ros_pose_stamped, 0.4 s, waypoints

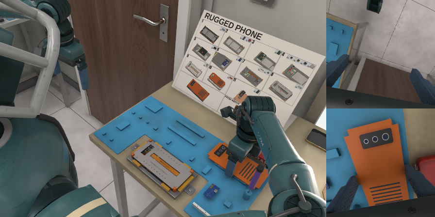R 513 -253 863, 0 0 -100, 100 1 0, 83. L 318 239 1003, 1 2 -100, -15 99 2, 110. Base. Camera 15 -400 1495, 55 49 -68, 68 -73 3
right_pose: {position: {x: 0.5132, y: -0.2533, z: 0.8627}, orientation: {x: -0.703, y: -0.712, z: -0.003, w: 0.000}}
right_gripper: {position: 0.0834}
left_pose: {position: {x: 0.3177, y: 0.2390, z: 1.0035}, orientation: {x: -0.077, y: 0.997, z: 0.011, w: 0.004}}
left_gripper: {position: 0.1100}
base: {forward: 0.0000, left: 0.0000, turn_left: 0.000}

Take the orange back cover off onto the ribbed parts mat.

right_pose: {position: {x: 0.5132, y: -0.2534, z: 0.8616}, orientation: {x: -0.703, y: -0.712, z: -0.003, w: 0.000}}
right_gripper: {position: 0.0984}
base: {forward: -0.0001, left: -0.0002, turn_left: 0.000}
